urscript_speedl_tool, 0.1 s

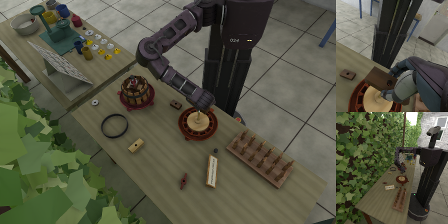R 92 846 594, -31 94 15, 69 12 71, 31, tips 14 16 105, 20 60 106, 5 60 105, -9 36 47, -18 35 43. Base. Camera 1082, -5 83 55, 100 7 0

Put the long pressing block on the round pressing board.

speedl(in_tool([-0.036, 0.012, 0.099, 0.00, 0.00, 0.00]), a=5)
rq_move(205)
set_thumb([0.000, 0.000, 0.000])
set_index([0.000, 0.000, 0.000])
set_middle([0.000, 0.000, 0.000])
set_ring([0.000, 0.000, 0.000])
set_little([0.000, 0.000, 0.000])
set_base([0.000, 0.000, 0.00])
